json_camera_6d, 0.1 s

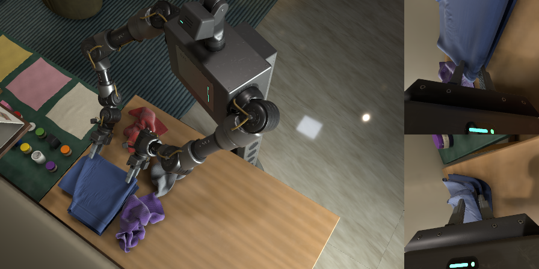R -500 94 1795, -43 87 26, 37 -10 92, 32. L -321 200 1737, -43 87 26, 36 -9 93, 32. Base. Camera 2482, -3 -45 -89
{"right": {"position": [-0.500, 0.094, 1.795], "rotation": [-0.825, -0.492, 0.278, 0.369, -0.096, 0.925], "gripper": 0.032}, "left": {"position": [-0.321, 0.200, 1.737], "rotation": [-0.828, -0.489, 0.275, 0.364, -0.094, 0.927], "gripper": 0.032}, "base": [0.000, 0.000, 0.000]}

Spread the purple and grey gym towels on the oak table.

{"right": {"position": [-0.498, 0.092, 1.795], "rotation": [-0.825, -0.492, 0.278, 0.369, -0.095, 0.925], "gripper": 0.032}, "left": {"position": [-0.320, 0.197, 1.737], "rotation": [-0.828, -0.488, 0.277, 0.366, -0.097, 0.925], "gripper": 0.032}, "base": [0.000, 0.000, 0.000]}
